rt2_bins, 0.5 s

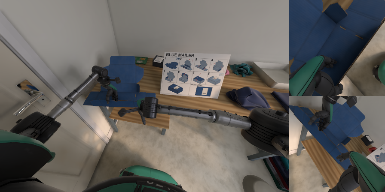R 404 100 861, 0 1 -100, 91 41 1, 96, tips 15 -12 123, 24 106 124, 6 107 126, -10 40 66, -22 39 60. L 476 334 827, -54 10 -84, -83 12 55, 67, tips 12 -23 123, 21 -106 124, 2 -103 126, -12 -107 121, -28 -103 103. Base. Head 12 42. Camera 119 17 1330, 66 15 -74, 21 -98 -2

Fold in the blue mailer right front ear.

0 129 129 127 128 128 128 1 128 128 128 128 128 128 128 128 128 128 128 128 128 128 128 128 128 128 128 128 128 66 128 128 128 128 128 128 128 128 128 128 128 128 128 128 128 128 128 128 128 128
